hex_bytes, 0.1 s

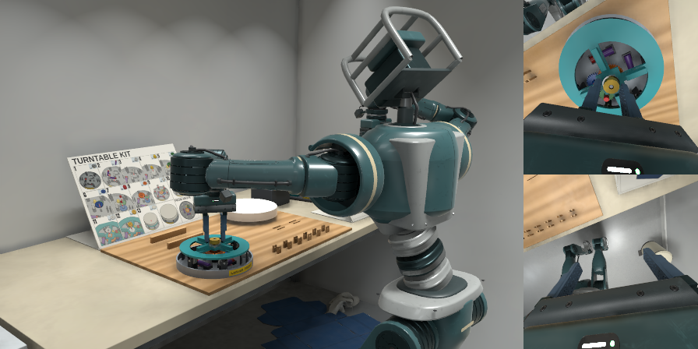R 367 268 1615, 0 100 -1, 73 0 68, 110. L -124 443 1315, 0 100 0, -98 0 -22, 33. Base. Camera 531, 0 20 98, 100 -1 0

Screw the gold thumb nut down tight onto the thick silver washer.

8008008008008008000007FB7FD7F98017F0523B32800800800
